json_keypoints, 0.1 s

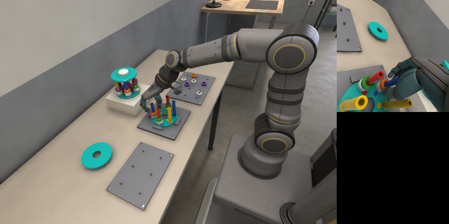R 478 25 70, 0 0 -100, 85 52 0, 25, tips 13 20 105, 18 57 105, 3 58 106. Base. Camera 163 454 545, 36 -63 -68, -90 -44 -7
{"arm": {"points": [477.9, 24.7, 189.9, 458.7, 13.1, 70.0, 496.8, 36.3, 69.9], "thumb": [12.7, 20.4, 104.5], "index": [18.2, 57.1, 105.0], "middle": [3.2, 58.0, 105.7]}, "base": [0.0, 0.0, 0.000]}

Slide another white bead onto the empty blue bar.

{"arm": {"points": [475.7, 20.2, 235.7, 454.4, 7.4, 115.8, 496.5, 33.0, 115.7], "thumb": [12.7, 19.4, 104.5], "index": [18.2, 59.1, 105.0], "middle": [3.2, 60.0, 105.7]}, "base": [0.1, 0.0, 0.000]}
